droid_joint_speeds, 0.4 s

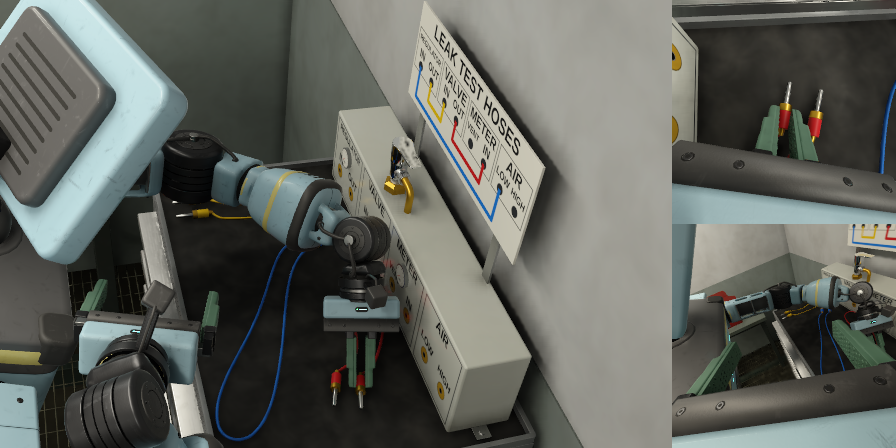R joints 84 36 9 144 -69 89 31, 269 -153 344, 28 91 -29, 95 -31 -5, 110. L joints 101 10 -80 62 -70 68 -64, 567 -74 17, -13 -64 -76, -95 30 -9, 13. Torso joints 449. Camera 203 -826 1072, 27 69 -67, 95 -29 9

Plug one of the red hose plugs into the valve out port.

[0.00, 0.00, 0.00, 0.00, 0.00, 0.00, 0.00, 0.00, 0.15, 0.27, -0.07, 0.52, -0.20, -0.30, 0.85, 1.00, 0.000]
